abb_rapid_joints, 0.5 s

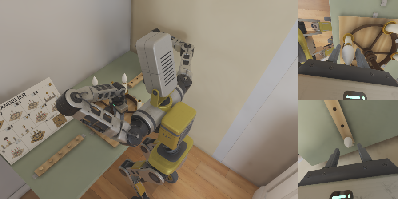R joints 103 67 -107 64 -83 87 -84, 467 -530 128, 0 0 -100, 98 -17 0, 56. L joints 138 29 -116 140 -60 62 173, 241 94 182, 0 0 -100, 98 -17 0, 46. Torso joints 332. Base. Camera -284 627 1147, 36 -57 -74, -79 -61 8
T_ROB_R: MoveAbsJ [102.6,67.4,-107.2,64.2,-83.2,86.9,-84.0], vmax, fine, tool0;
T_ROB_R: g_MoveTo 55.5;
T_ROB_L: MoveAbsJ [138.3,29.4,-116.5,139.8,-59.7,61.5,172.5], vmax, fine, tool0;
T_ROB_L: g_MoveTo 46.4;
Set_torso [331.8];
Set_base [0.0,0.0,0.0];

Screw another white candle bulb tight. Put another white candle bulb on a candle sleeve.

T_ROB_R: MoveAbsJ [96.3,67.0,-107.6,63.7,-82.4,80.3,-84.2], vmax, fine, tool0;
T_ROB_L: MoveAbsJ [138.1,29.5,-116.4,139.8,-59.8,61.7,172.4], vmax, fine, tool0;
Set_base [0.1,0.0,0.0];
